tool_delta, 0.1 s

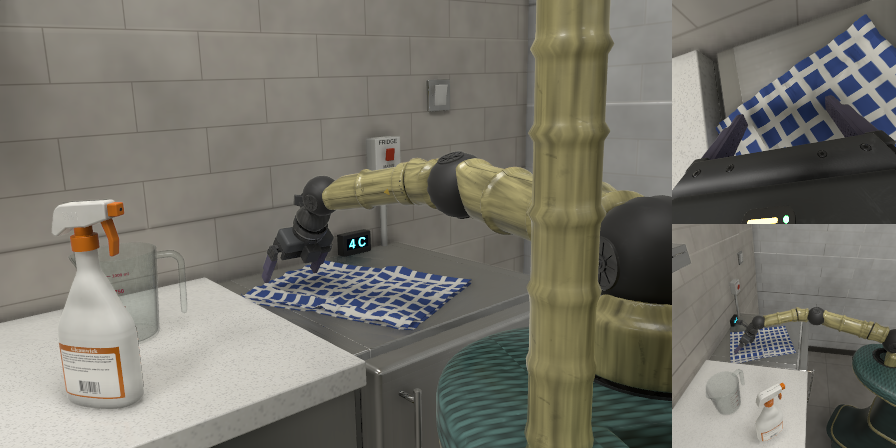R -113 362 1238, -35 80 48, 83 3 56, 110. Camera 401, -1 21 98, 100 5 0

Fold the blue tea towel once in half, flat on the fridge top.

R510477483509503505500
